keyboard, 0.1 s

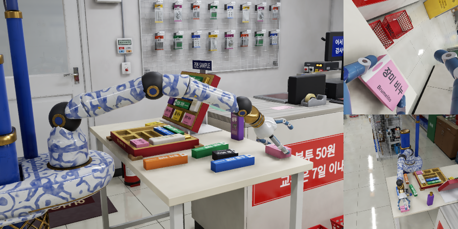R 414 383 1258, 69 64 34, 67 -37 -64, 104, tips 0 -52 146, 60 35 147, -49 29 146. Base. Camera 436, -1 20 98, 100 3 0

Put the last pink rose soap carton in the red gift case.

> a3 r10 w1 x15
